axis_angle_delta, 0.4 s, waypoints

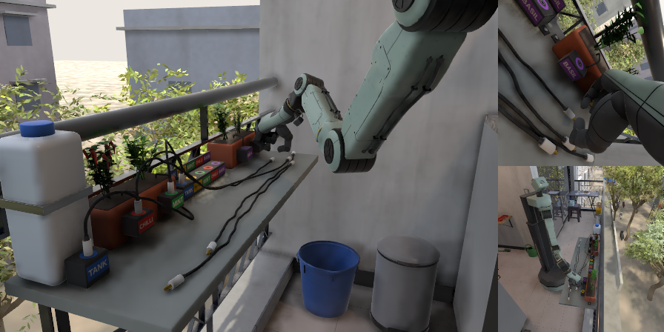R 708 -363 39, 16 -34 -93, 91 41 0, 12, tips 22 34 129, 23 77 131, 8 53 90, -13 48 80. Base. Camera -155 613 371, 68 -68 -28, -70 -71 0

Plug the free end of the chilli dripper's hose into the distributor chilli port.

position: 0.7 0.3 -0.2; rotation: -0.60 -0.80 0.03 3.4; gripper: 0.9; thumb: 0.0 0.2 0.0; index: 0.1 0.0 0.0; middle: -0.1 0.0 0.0; ring: 0.0 -0.1 0.0
base: 0.0 0.0 0.0
